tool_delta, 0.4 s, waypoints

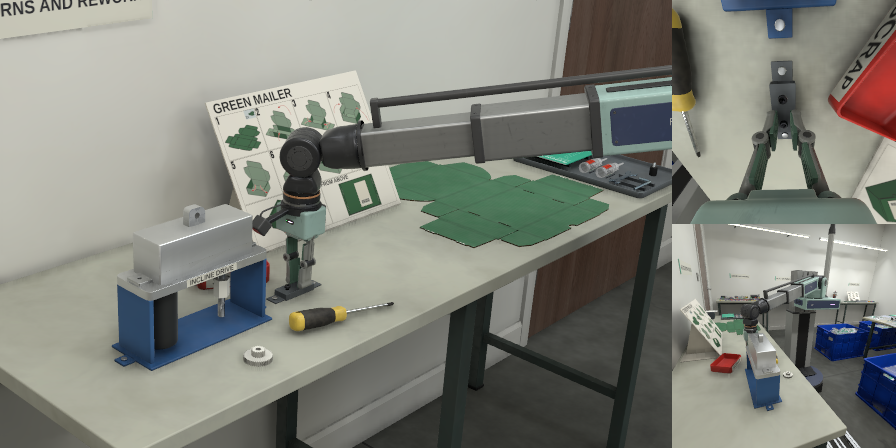R -28 772 1655, 0 100 0, -73 0 68, 16. Camera 1581, 2 38 93, 100 -5 0

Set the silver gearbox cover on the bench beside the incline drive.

R500500494500500499506
